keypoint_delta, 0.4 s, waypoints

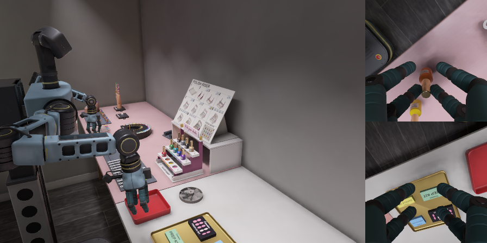R -139 518 675, 12 99 1, -9 0 100, 28, tips 19 -22 131, 19 22 131, -19 22 131, -19 -22 131. L -596 636 1597, 0 100 0, 21 0 98, 26, tips 18 21 131, 19 -21 131, -19 -13 132, -19 13 132. Base. Camera 1458, 0 33 94, 100 1 0

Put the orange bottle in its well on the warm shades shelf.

R500500500500500500500500500t500500500i500500500m500500501r500501500 L522458491498499495501499504t500500500i500500500m500507498r500493498 B500500500
